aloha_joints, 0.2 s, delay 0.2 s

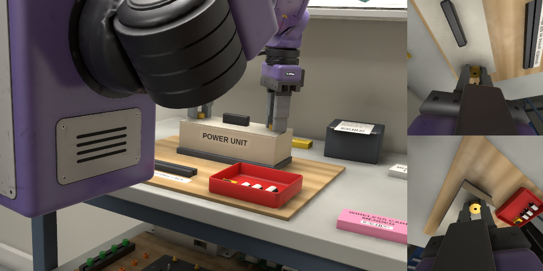R joints 126 3 35 71 -11 -77 96, 586 -75 98, 0 0 -100, -63 -77 0, 26. L joints 120 19 51 81 -31 -84 -42, 565 108 98, 0 0 -100, -93 37 0, 25. Torso joints 680. Base. Camera -258 -519 288, 78 58 -23, 61 -79 5
[2.101, 0.338, 0.893, 1.414, -0.548, -1.462, -0.736, 0.27, 2.193, 0.048, 0.611, 1.233, -0.196, -1.339, 1.682, 0.27, 0.680, 0.000, 0.000, 0.000]

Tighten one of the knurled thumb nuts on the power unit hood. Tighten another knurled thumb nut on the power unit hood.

[2.103, 0.335, 0.888, 1.412, -0.544, -1.459, -0.725, 0.00, 2.189, 0.050, 0.617, 1.230, -0.202, -1.343, 1.658, 0.00, 0.680, 0.000, 0.000, 0.000]
